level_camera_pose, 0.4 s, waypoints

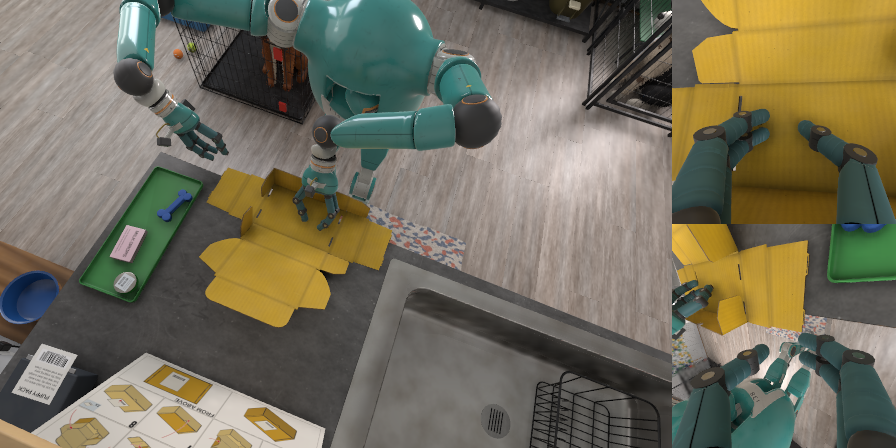R -250 755 517, 55 82 -18, -78 57 25, 32, tips 0 -25 145, 12 24 147, -12 24 147. L 5 807 356, -11 83 -54, -91 13 38, 31, tips 0 24 145, 12 -24 147, -12 -24 146. Base. Camera 829, 7 92 39, 100 -8 0
R438689379555582482422557525032t500500500i500500500m500500500 L501702339489583446409513538031t500500500i500500500m500500500 B500500500

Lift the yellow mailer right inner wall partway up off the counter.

R439703378555582482422557525032t500499500 L502704339490584446408514538043t500510503m500499501
